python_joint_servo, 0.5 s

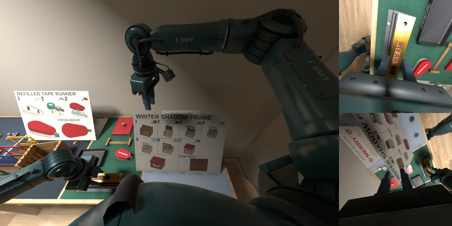R joints 111 22 -100 93 -70 87 13, 452 -51 341, 0 0 -100, -83 56 0, 26. L joints 49 60 -78 122 56 -74 136, 357 222 76, 11 -7 -99, 95 -29 13, 33. Torso joints 495. Base. Head -17 43. Camera 109 -24 609, 70 -21 -68, -29 -96 0
right.servo_j([1.945, 0.378, -1.742, 1.618, -1.225, 1.525, 0.228])
right.gripper.move(0.026)
left.servo_j([0.861, 1.053, -1.369, 2.133, 0.982, -1.287, 2.375])
left.gripper.move(0.033)
torso.move(0.495)
base.move(0.000, 0.000, 0.000)
head.move(-0.295, 0.751)

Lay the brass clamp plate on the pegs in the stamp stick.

left.servo_j([0.857, 1.032, -1.378, 2.134, 0.947, -1.313, 2.408])
left.gripper.move(0.025)
